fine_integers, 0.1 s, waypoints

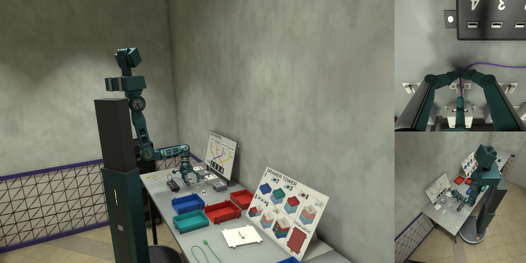R 278 -222 33, 9 -6 -99, 89 46 6, 43, tips 0 -11 153, 9 5 152, -58 34 152. Base. Camera -1131 -1317 825, 80 56 -23, 56 -82 -6
27786,-22247,3315,15828,25856,-33,4254,0,-1052,15277,940,543,15241,-5831,3367,15214,0,0,0

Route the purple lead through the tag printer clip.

29297,-23170,1728,16114,26286,54,4228,0,-1035,15271,901,540,15225,-5788,3337,15232,39,0,6
